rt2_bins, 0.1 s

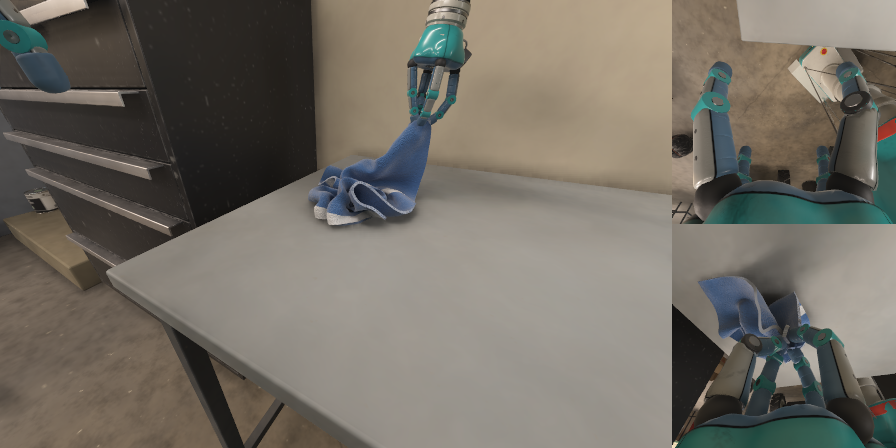R 557 -334 953, -1 16 -99, -91 41 7, 6, tips 0 -5 121, 16 0 123, 0 15 125, -5 0 127. L 369 138 1006, 0 1 -100, -1 -100 -1, 126, tips 0 73 123, 73 0 123, 0 -73 123, -73 0 123. Base. Head -20 29. Camera 163 -31 997, 82 -30 -48, -34 -94 0

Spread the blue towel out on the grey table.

0 124 127 136 126 124 131 255 128 128 128 128 128 128 128 128 128 128 128 128 128 128 128 128 128 128 0 128 128 128 128 128 128 128 128 128 128 128 128 128 128 128 128 128
